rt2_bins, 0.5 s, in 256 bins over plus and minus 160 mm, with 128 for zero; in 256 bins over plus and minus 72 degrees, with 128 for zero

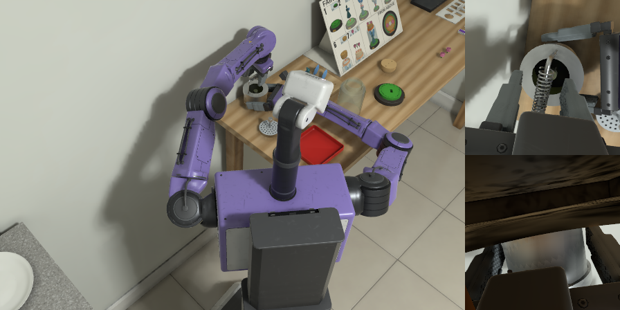R 651 -15 35, 50 79 -34, -84 54 1, 94. L 654 -11 126, 28 1 -96, -76 -61 -23, 45. Base. Camera -689 190 1302, 64 -6 -76, -9 -100 0

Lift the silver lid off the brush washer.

0 128 129 128 128 128 128 111 128 128 128 128 128 128 242 128 128 128
